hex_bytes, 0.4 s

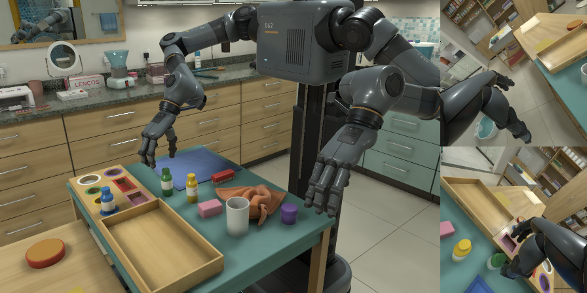R -183 415 899, -1 100 -1, -63 -2 -78, 65, tips 17 6 124, 27 87 124, 6 87 124, -13 40 66. L 208 340 565, -1 100 1, 71 0 70, 96, tips 17 13 122, 29 -106 123, 6 -107 125, -18 -107 121. Base. Camera 544, -1 39 92, 100 2 0

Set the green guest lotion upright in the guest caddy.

80C7A180980080080052B800800800800800800800800800800800800800800800800800800000800800800800800800800800800800800800800800800
